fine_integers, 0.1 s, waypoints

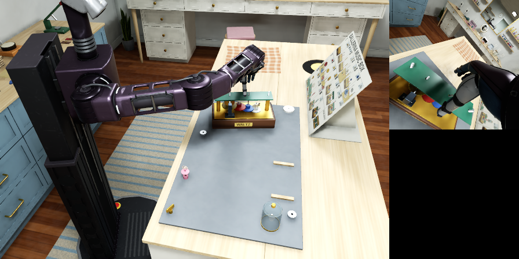R 589 80 1046, 0 0 -100, 11 99 0, 81, tips 13 -10 103, 18 89 104, 4 89 106, -11 84 103, -24 78 91. Base. Camera 346 -948 1704, 3 77 -64, 100 -8 -5
58880,7966,104611,1804,31361,-20,8060,1257,-1013,10333,1800,8922,10420,378,8940,10568,-1144,8434,10306,-2433,7765,9075,0,0,0

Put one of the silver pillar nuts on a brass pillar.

58466,7799,104611,1807,31324,1,7213,1257,128,10429,1800,8119,10521,378,8105,10468,-1041,7978,10185,-2316,7372,9135,-18,-71,1
